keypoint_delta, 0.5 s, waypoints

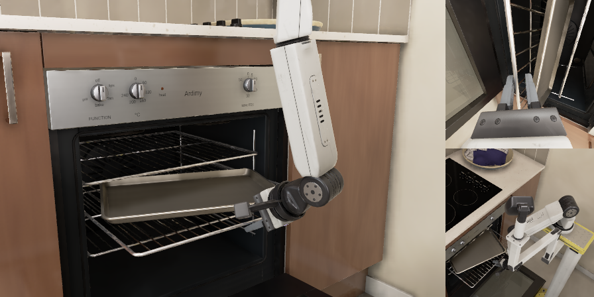R 49 307 771, -58 55 60, -38 -84 40, 19. Camera 306, 0 21 98, 100 0 0

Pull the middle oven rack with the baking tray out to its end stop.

R522496471495490503508521489
